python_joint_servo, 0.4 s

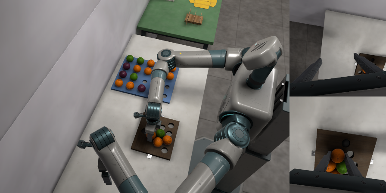R joints 79 -8 -93 96 79 -90 98, 430 189 849, 0 0 -100, 12 -99 0, 52. L joints 104 75 -86 106 -82 106 -124, 502 505 1073, 0 0 -100, 41 -91 0, 128. Torso joints 685. Camera 244 782 2079, 21 -54 -81, -92 -39 2
right.servo_j([1.379, -0.142, -1.627, 1.682, 1.376, -1.564, 1.713])
right.gripper.move(0.052)
left.servo_j([1.823, 1.309, -1.506, 1.845, -1.423, 1.849, -2.157])
left.gripper.move(0.128)
torso.move(0.685)

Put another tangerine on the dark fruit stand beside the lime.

right.servo_j([1.367, -0.142, -1.637, 1.678, 1.362, -1.555, 1.711])
right.gripper.move(0.050)
